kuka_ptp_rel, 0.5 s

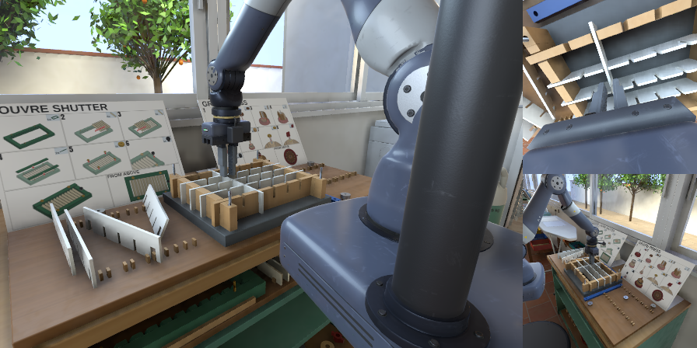R joints -19 43 92 0 45 4, 483 142 112, 0 -1 -100, 26 -97 1, 14. Torso joints 513. Base. Camera -182 360 317, 87 -40 -29, -42 -91 2

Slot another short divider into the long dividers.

PTP_REL {A1 -10.06, A2 3.01, A3 -9.10, A4 0.45, A5 6.01, A6 15.21}
GRIP(54.0)
